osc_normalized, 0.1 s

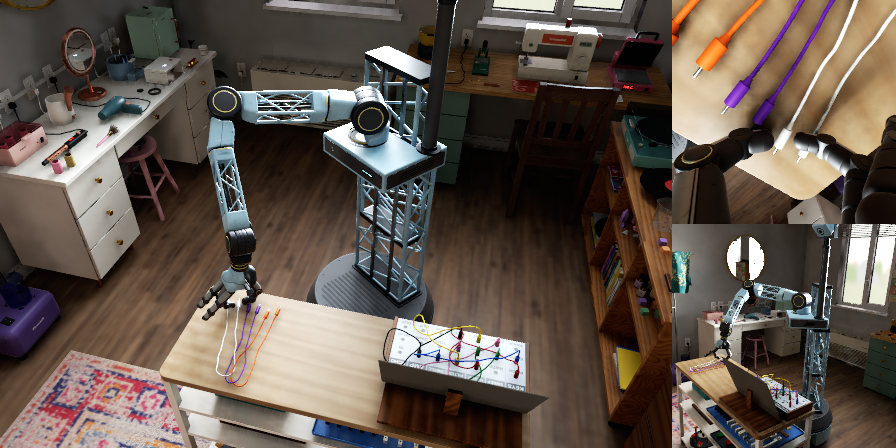R 705 98 7, 14 -2 -99, 98 -16 15, 22, tips 0 -24 158, 30 125 157, 0 22 160, -30 125 157. Base. Camera 1189 1318 1410, -46 -62 -63, -80 60 0

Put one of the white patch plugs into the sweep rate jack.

[0.000, 0.000, 0.000, 0.000, 0.000, 0.000, 0.72, 0.000, 0.012, -0.004, 0.000, 0.000, 0.000, 0.000, -0.010, 0.000, 0.000, 0.000, 0.000, 0.000, 0.000, 0.000]
